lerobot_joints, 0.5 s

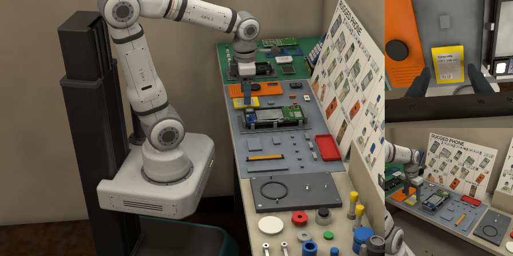R joints -34 -17 133 0 65 16, 281 150 40, 0 0 -100, 31 -95 0, 64. Torso joints 246. Camera 584 -1363 930, -25 80 -55, 96 26 -6
{"j1.pos": -34.2, "j2.pos": -17.3, "j3.pos": 132.7, "j4.pos": 0.0, "j5.pos": 64.7, "j6.pos": 16.4, "grip.pos": 58, "t1.pos": 246.4}

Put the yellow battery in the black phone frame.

{"j1.pos": -34.1, "j2.pos": -16.4, "j3.pos": 134.4, "j4.pos": 0.0, "j5.pos": 62.1, "j6.pos": 16.3, "grip.pos": 58, "t1.pos": 246.4}
